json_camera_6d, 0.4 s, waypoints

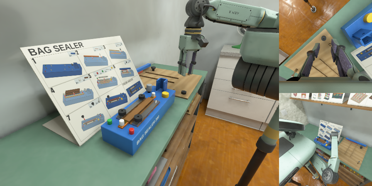R 212 -101 636, -1 90 44, -95 13 -29, 34. Base. Camera 323, 0 -89 -45
{"arm": {"position": [0.212, -0.101, 0.636], "rotation": [0.315, 0.420, -0.851, -0.949, 0.130, -0.287], "gripper": 0.034}, "base": [0.000, 0.000, 0.000]}

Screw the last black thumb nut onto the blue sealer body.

{"arm": {"position": [0.216, -0.039, 0.676], "rotation": [0.347, 0.424, -0.837, -0.938, 0.148, -0.314], "gripper": 0.034}, "base": [0.000, 0.000, 0.000]}
